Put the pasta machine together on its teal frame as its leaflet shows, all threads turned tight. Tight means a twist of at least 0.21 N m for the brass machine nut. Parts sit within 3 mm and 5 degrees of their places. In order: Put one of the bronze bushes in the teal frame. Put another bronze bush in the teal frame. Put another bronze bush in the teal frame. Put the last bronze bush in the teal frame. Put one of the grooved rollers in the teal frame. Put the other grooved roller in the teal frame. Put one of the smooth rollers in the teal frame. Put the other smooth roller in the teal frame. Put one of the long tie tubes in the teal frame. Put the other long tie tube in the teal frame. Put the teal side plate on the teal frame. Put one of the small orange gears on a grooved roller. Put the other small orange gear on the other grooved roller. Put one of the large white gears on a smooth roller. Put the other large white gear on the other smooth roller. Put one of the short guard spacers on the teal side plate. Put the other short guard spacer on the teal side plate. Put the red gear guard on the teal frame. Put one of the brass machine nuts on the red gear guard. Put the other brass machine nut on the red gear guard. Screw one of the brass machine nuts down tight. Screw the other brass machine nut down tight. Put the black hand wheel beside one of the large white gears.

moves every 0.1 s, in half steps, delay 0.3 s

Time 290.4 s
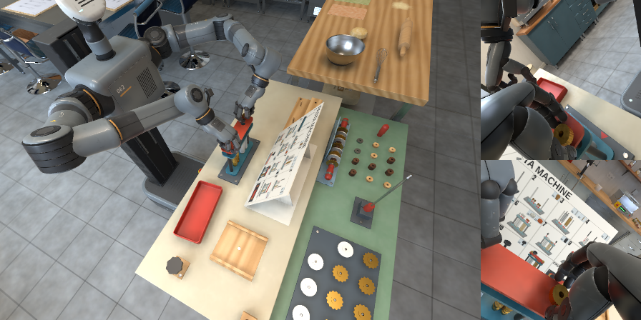C557 R478661367499600500595501468036t517520623i526573624m506573625r487540566e387595317 L497661405500600501556499583036t516480623i526427624m506427624r487460567e473619501

R501498498502416501500 L500500500498418499500
R501498498503422499500 L499500497498424499500
R501500498503424499500e514534493 L499500497500424500500
R498500499502418501500e530562491 L501500498500420500500
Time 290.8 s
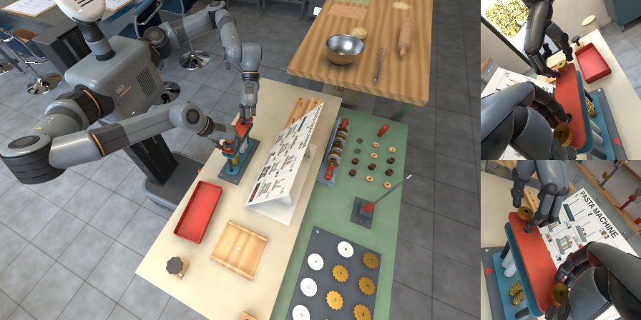C557 R478661367499600499593501536036t517520623i526573624m506573625r487540566e380597313 L497661405500600501492499600036t516480623i526427624m506427624r487460567e467614513

R498500499502410501500 L501500498500414500500
R499500497502406501500 L501500498500408500500
R500500500502404501500t500503500i500497500m500497500 L501500498499406497500t500497500i500502500m500503500e526502453
R500500500501402503500t500505500i500496500m500495500 L501500498501404498500t500495500i500504500m500504500
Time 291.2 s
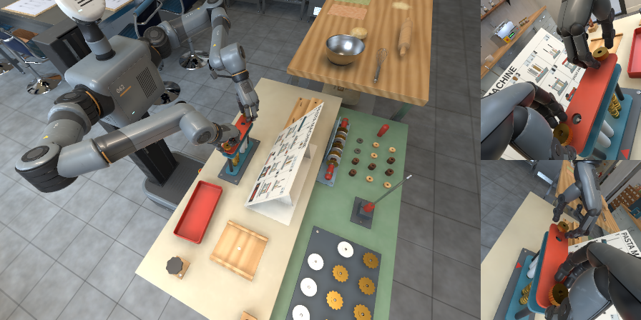C557 R478661367500600500555500584036t517520623i526573624m506573625r487540566e385607312 L497661404499600501436499577036t516480623i526427624m506427624r487460567e467613513

R498500499501404503500i500496500m500495500 L503500499501406498500m500504500
R498502499501412503500t500504500i500496500m500495500e572514551 L503500499501414498500t500496500i500504500m500504500
R500502500499426502500t500504500i500496500m500495500 L500500500503428499500t500496500i500504500m500504500
R500498500497446501500t500504500i500496500m500495500 L500498500503448499500t500501500i500504500m500504500e513496447
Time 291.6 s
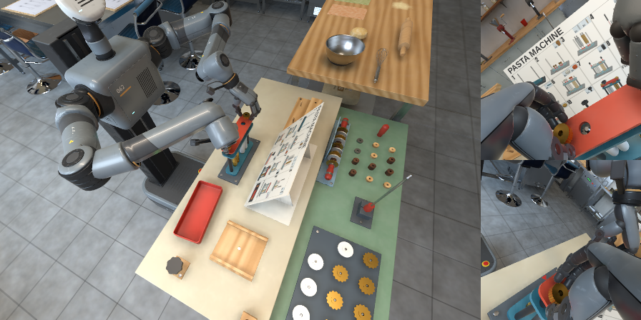C557 R478661366501600501485499599028t517524623i526570624m506569625r487540566e401615319 L497661404500600499401500516029t517476623i526430624m506431624r487460567e473614501

R498500499497468501500t500499500i500498500m500500499 L500500500502468501500i500504500m500504500e505480467
R498500499499498502500t500504499m500498499 L498500499502496501500i500504500m500499500e498472496
R498500499499524502500t500509498i500496499m500496498r500500497 L497500498503524499500i500504500
R498500499499548502500t501511497m500494498 L498498499500550500500t501495499i500501499m500502499r500500499
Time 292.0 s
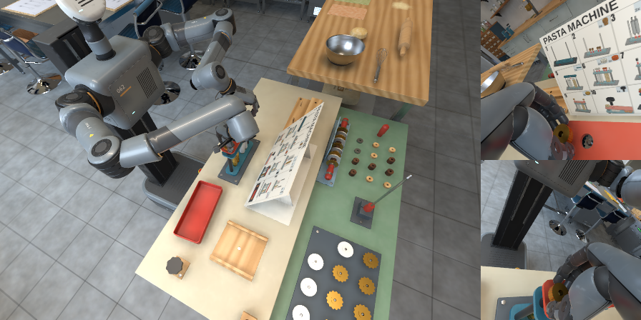C557 R478661366500600501446499584024t517526624i525567625m506565625r487540566e410615327 L497661404500600499403500475025t516476624i525435624m506435624r487460567e476613490

R499500502500568500500t501508498m500496499r500500497e449490457 L497500501499568502500t501490498i500503499m500505499r500500497
R499498502498584499500t502509498m500495498r500500497 L496500502500582500500t501486497i500505498m500507498
R499498502498594499500t502510498i500495499r500500497 L496498502500592500500m500507498r500500497
R499500502500598500500t502512497m500494498r500500497e417470458 L497500501500596500500i500506499r500500497
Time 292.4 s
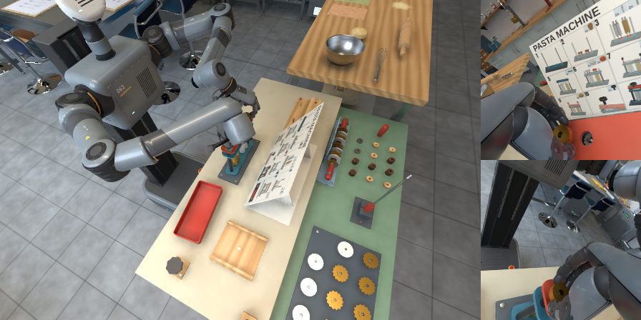C557 R478662366499600500476499597022t516527623i525566625m506565624r487540563e404615321 L497661404500600500400500508023t517474623i525436624m506435624r487460566e473611498

R499500502501598498500r500500497 L499500502497596501500r500500497
R499498502501594498500 L498498503497592501500r500500497
R501498503501588498500i500495498r500501498 L499500502497586501500r500500497
R502500501499584497500e465460499 L499500502500584500500
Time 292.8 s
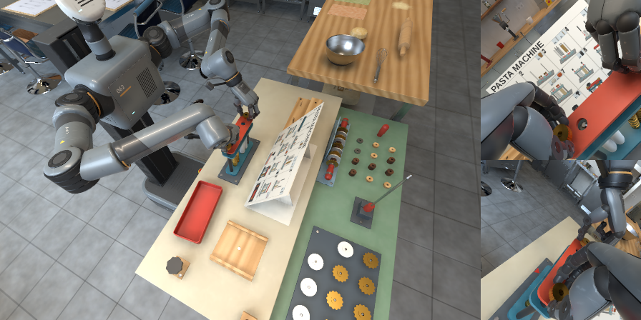C557 R478661366499600500547501588021t517528623i525566625m506565624r487540560e388608313 L497661404500600501429499571021t517473623i525437624m506435624r487460562e467611512

R502500501499582497500 L501498503500582500500i500504498r500499497
R501500503500586500500m500495498r500501499e496498500 L502500501499584502500
R501500503500592500500 L502500501499588502500
R503500502498598499500 L502498501500594500500t499489497r500499499
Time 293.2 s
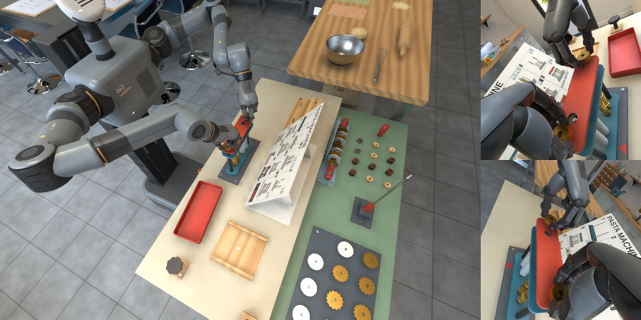C557 R478662367499600500591501542021t517528623i525566624m506565624r487541558e380601312 L496661404500600501486499599021t517473623i525437624m506435625r487459558e466611513

R503500502498598499500 L502498501500598500500
R503500502498598499500 L502498501500598500500e534526417
R504500500498598499500 L502498501502598501500
R503500499498592499500t501506499i500497500m500497499 L500498500502592501500t499494499i500502500m500504499e520506410
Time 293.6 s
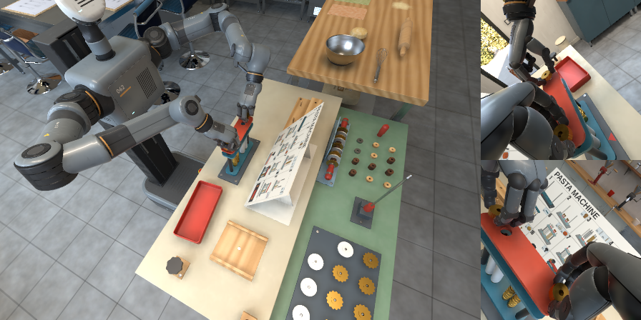C557 R478662367499600501596501472021t516528623i525566624m506565624r487542557e386602314 L496661405501600500553500585021t518473623i525437624m506435625r487458557e473617503

R503498499497584501500t500501500i500501500m500499500e565500547 L500498500502582501500t500499500i500501500m500501500
R503498499499570502500t501500500m500501500 L501498498503568499500t500501500i500499500m500499500
R502500501499548502500t501499500i500502500m500502500 L501500498501548498500t500501500i500498500m500498500
R500502500499530502500t501499500i500503500m500503500 L500500500503530499500t500502500i500497500m500497500
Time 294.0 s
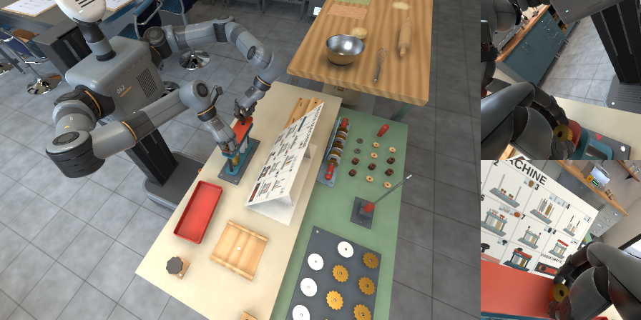C557 R478662367500600501556501417023t515526623i525566624m506565624r487542557e401602322 L497661405500600499595501532022t518474623i525437624m506435625r486458556e477620485

R500500500t501499500i500504500m500503500 Lt500502500i500497500m500497500
Rt501497500i500504500m500506500r500499503 L498500499t499505500i501494500m500494500r500501503
Rt501496500r500499505 Lr500502506
Ri500502501r500498506 L500500500500500500500t499502500i500496501r500502508
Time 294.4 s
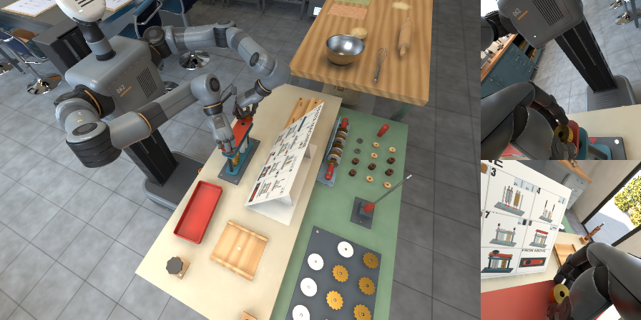C557 R479662367500600501534501406028t516524624i526569624m506568624r487542557e406602327 L497661405500600500600500508027t518476624i525433624m506432625r486458556e478620478

Rt500499500r500499506
Ri500501500 Li500499500r500500504
R500500500500494500500r500500503 L499500502500494500500i500499500
R500500500500482500500 L501500503500482500500
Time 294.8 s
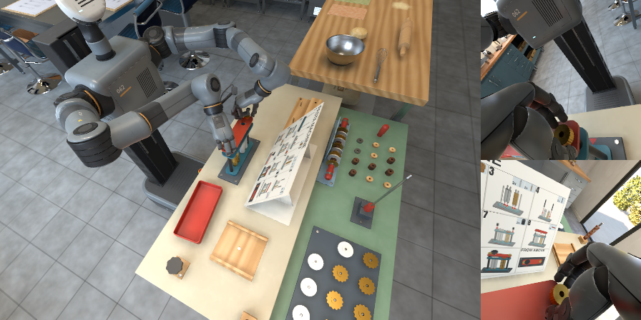C557 R479662367500600501534501406036t517520624i526572625m506573624r487540563e406602327 L497661405500600500600500508036t517480624i526428625m506427625r487460564e478620478

R497498501500464500500 L501500503500464500500r500500501
R497498501500444500500e459494468 L499500502500444500500
R499500502500426500500 L498498499500426500500
R499500502500412500500 L498498499500412500500
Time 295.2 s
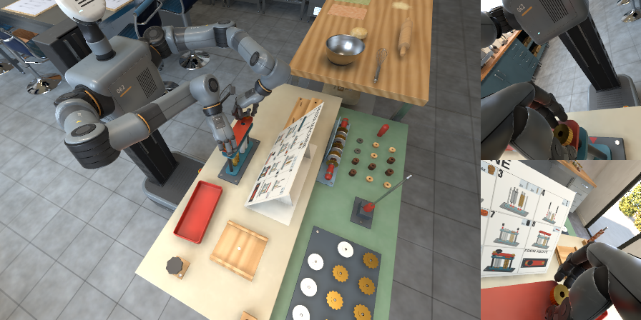C557 R479662367499600501547501412036t517521624i526573624m506573624r487540566e403602324 L497662405500600500597500522036t517480624i526427625m506427625r487460566e478620482

R497500501502402501500 L498498499498404499500
R497498501503400499500e425506461 L498498499498402499500e468476586
R497498501503400499500 L498500499499404502500
R496498500503404499500 L500500500497408501500
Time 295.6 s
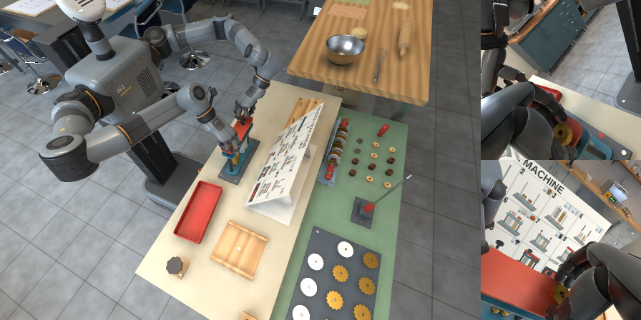C557 R479662367499600500591501458036t517521624i526573624m506573624r487540566e390603315 L497662405500600501565499576036t517480624i526427625m506427625r487460567e474618498

R499500497503408499500 L500500500498410499500
R501498498503414499500 L499498497498414499500
R501500498502416501500 L499500497498416499500
R500500500502412501500e528534501 L501500498500412500500
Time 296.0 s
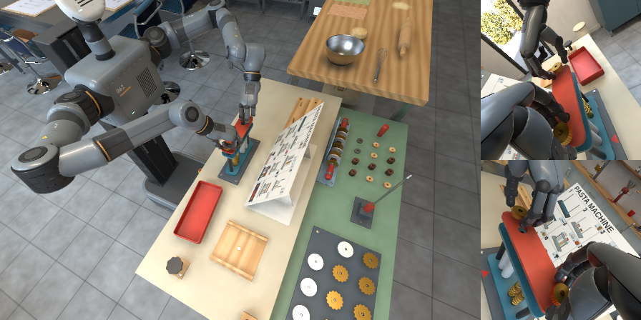C557 R478662367499600500596501529036t517521624i526573624m506573624r487540566e380604311 L497661405500600501499499600036t517480624i526427625m506427625r487460567e467612512

R500498500502408501500 L501500498500410500500
R498500499502402501500 L501500498501406498500e517498470
R498500499503400502500t500501500m500499500 L502500497501402498500t500499500i500502500m500502500
R500500500503400502500t500505500i500496500m500495500 L504500498499402497500t500495500i499506500m500506500
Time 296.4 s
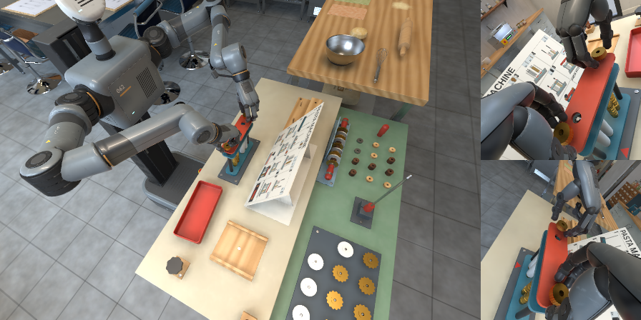C557 R478662367500600499557501582036t517521624i526573624m506573624r487540566e385610311 L497661405499600500438499578036t517480624i526427625m506427625r487460567e466611514

R500500500501400503500 L503500499501402498500
R500500500499408502500t500505500i500496500m500495500e576510556 L502498501503410499500t500495500i499506500m500506500e529498419
R500498500499418502500t500504500i500496500m500495500 L500498500504420498500t500499500i499506500m500506500
R497498501499436502500t500499500i500496500m500495500 L500498500502438497500t501500500i499506500m500506500
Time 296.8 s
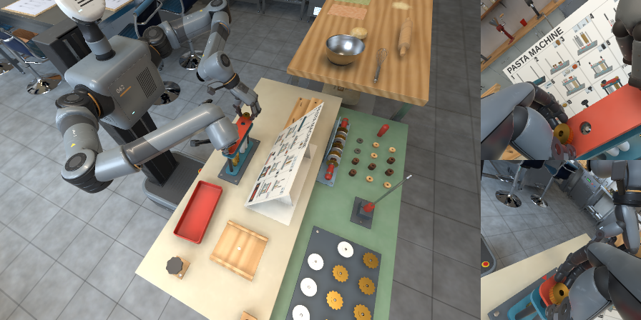C557 R478662366500600501485499599029t517524624i526570624m506569624r487540566e401617319 L497661404499600499401499515028t517476624i525432625m506432625r487460567e473612501

R499498502499456502500i500496500m500498500 L500498500501456498500t501500500i499507500m500506500e508494455
R500500500497486501500i500499500m500501500 L500498500503486499500t500495499i500502499m500502499e499476483
R498500499497514501500t500506499m500498499 L497500501502516501500t500488497i500503498m500503497r500500498
R497498498499542502500t501510498i500497499m500496498r500500498e472494473 L496500500500542500500t501483496i500504498m500505497r500500497e490492537
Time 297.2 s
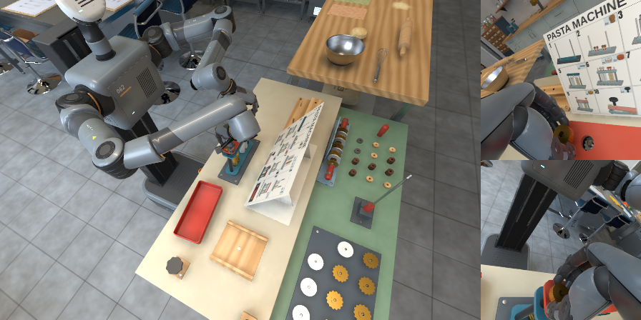C557 R478662366500600502440499580025t517524624i525566625m506565625r487540566e412618328 L498661404500600499406500467024t517477624i525438625m506437626r487460567e476611488

R499498502500564500500t501514497i500494499m500493498r500500497 L497498501500562500500t500485497i500506498
R499500502500584500500 L497498501500582500500t500487497i499507498m500507497r500500497
R499500502500596500500r500500497e422484444 L499498502500594500500r500500497
R499500502500602500500r500500497 L498498503500602500500r500500497
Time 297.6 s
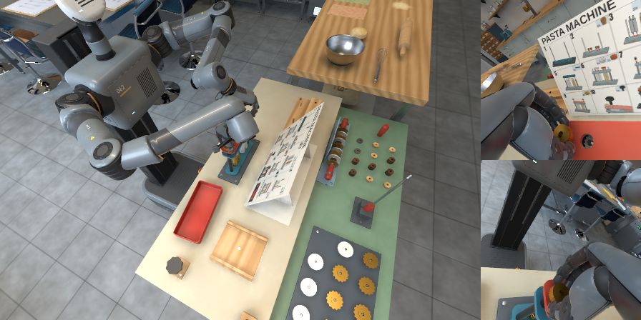C557 R478662366500600500464500593022t516527623i525566624m506565624r487540565e407617323 L497661404500600500400500494021t517474623i525437625m506436625r487460564e474609495

R499500502500604500500t502512497i500494498 L498498503498604499500
R501500503501598498500r500500497 L498498503498598499500r500500497
R501500503501594498500e440458482 L500498504498590499500
R499500502501588498500r500501497 L501498503497586501500
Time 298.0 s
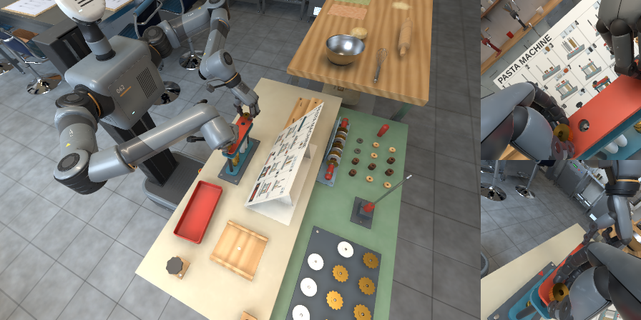C557 R478662366499600500537501593021t516528623i525566625m506565625r487540561e390613313 L497662404500600501422499563021t517474623i525437625m506436625r487460561e468609511

R501500503498582499500 L501498503499584502500m500508497r500499498
R501500503498582499500 L501498503500582500500
R501500503500590500500r500501499e506512499 L502498504498588499500
R501500503500598500500 L502498504498598499500t499488497r500498499
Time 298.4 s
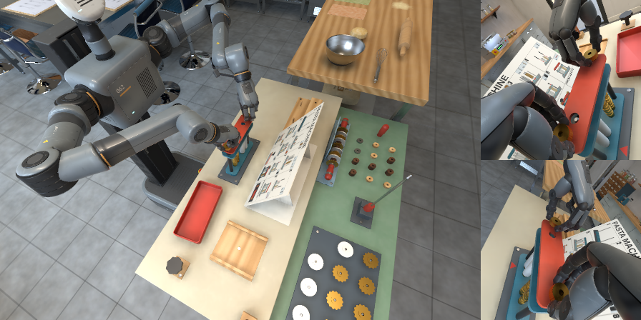C557 R478662367499600500587501550021t516527623i525566624m506564625r487541558e380605311 L497662404500600500477499597021t517473623i525437625m506436625r487460558e466609514

R503500502498602499500 L502498504500602500500
R503500502498604499500t503512497m500493497r500501499 L502498504500602500500
R503500502498604499500 L502498504500604500500
R504500500497602501500t502511498i500495499m500495498e580484549 L503498502500602500500t500490498i500507498m500507497
